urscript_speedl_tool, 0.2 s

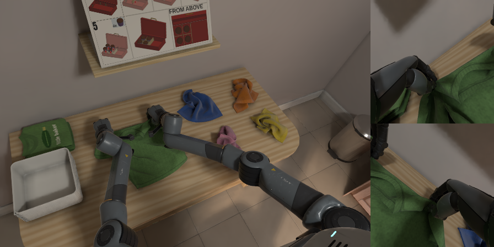R -61 949 683, -13 97 21, -48 -25 84, 1, tips 18 44 120, 25 61 125, 6 61 125, -13 54 121. L -254 946 601, -12 96 24, 44 27 -86, 0, tips 16 -44 121, 24 -57 124, 6 -56 124, -13 -52 121. Base. Camera 1757, 8 81 58, 100 -10 0

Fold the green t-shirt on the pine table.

speedl(in_tool([-0.001, 0.002, 0.001, -0.02, 0.01, 0.00]), a=5) # right
rq_move(255) # right
set_thumb([-0.003, -0.007, 0.010]) # right
set_index([0.000, 0.008, 0.003]) # right
set_middle([0.000, 0.000, 0.000]) # right
set_ring([0.000, 0.000, 0.000]) # right
speedl(in_tool([0.001, -0.004, 0.002, 0.02, -0.01, 0.00]), a=5) # left
rq_move(255) # left
set_thumb([0.000, 0.006, 0.005]) # left
set_index([0.000, 0.000, 0.000]) # left
set_middle([0.000, 0.000, 0.000]) # left
set_ring([0.000, 0.000, 0.000]) # left
set_base([0.000, 0.000, 0.00])
